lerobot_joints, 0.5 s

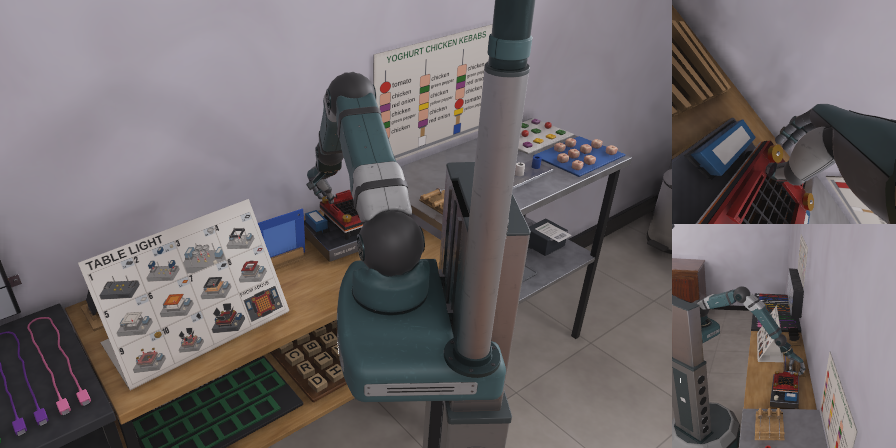R joints 78 56 83 2 -28, 196 -668 123, -26 -14 -96, 55 -83 -2, 31, tips 15 24 124, 24 70 125, 6 70 125. Torso joints 733. Base. Camera 134 894 1033, 2 -84 -54, -100 0 -3
{"j1.pos": 78.3, "j2.pos": 56.3, "j3.pos": 82.9, "j4.pos": 1.8, "j5.pos": -27.8, "grip.pos": 33, "thumb_x.pos": 14.9, "thumb_y.pos": 23.5, "thumb_z.pos": 124.4, "index_x.pos": 23.6, "index_y.pos": 69.7, "index_z.pos": 125.2, "middle_x.pos": 6.3, "middle_y.pos": 70.0, "middle_z.pos": 125.5, "t1.pos": 732.7, "forward.pos": 0.0, "left.pos": 0.0, "turn_left.pos": 0.0}

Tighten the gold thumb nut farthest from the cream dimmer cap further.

{"j1.pos": 78.3, "j2.pos": 57.0, "j3.pos": 82.6, "j4.pos": 1.4, "j5.pos": -27.8, "grip.pos": 26, "thumb_x.pos": 14.9, "thumb_y.pos": 28.5, "thumb_z.pos": 124.4, "index_x.pos": 23.6, "index_y.pos": 65.7, "index_z.pos": 125.2, "middle_x.pos": 6.3, "middle_y.pos": 65.0, "middle_z.pos": 125.5, "t1.pos": 732.8, "forward.pos": 0.0, "left.pos": 0.0, "turn_left.pos": 0.0}
